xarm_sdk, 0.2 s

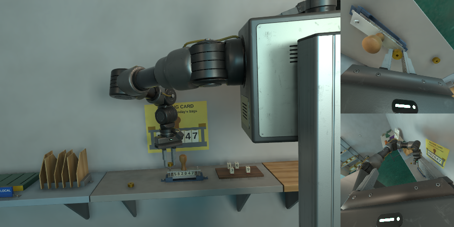R 320 36 589, 7 95 -29, 98 -13 -18, 110. L 501 436 79, 0 0 -100, -50 86 0, 26. Base. Camera -656 280 451, 98 12 -13, 11 -99 -7
right.set_servo_cartesian([320.4, 36.3, 588.5, -148.6, -70.0, 52.9])
right.set_gripper_position(850)
left.set_servo_cartesian([501.4, 436.1, 79.0, 180.0, 0.1, -149.8])
left.set_gripper_position(199)
base.move(0.0, 0.0, 0.0)

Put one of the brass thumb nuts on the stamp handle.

right.set_servo_cartesian([320.2, 36.6, 588.6, -148.7, -70.0, 52.9])
left.set_servo_cartesian([501.6, 436.3, 74.5, 180.0, 0.1, -149.8])
left.set_gripper_position(123)
